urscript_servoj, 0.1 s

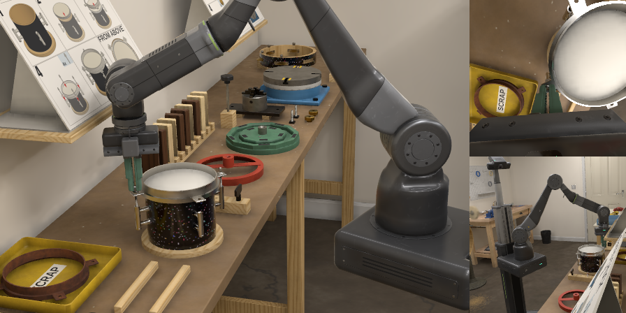R joints -42 45 73 0 63 88, 526 328 994, 0 -1 -100, -73 -69 0, 4. Torso joints 509. Base. Camera -594 1350 1618, 60 -72 -36, -78 -63 -3
servoj([-0.7289, 0.7854, 1.2662, -0.0050, 1.0912, 1.5443])
rq_move(245)
set_torso([0.509])
set_base([0.000, 0.000, 0.0000])

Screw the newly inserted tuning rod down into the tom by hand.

servoj([-0.7279, 0.7868, 1.2624, -0.0028, 1.0963, 1.8912])
rq_move(222)
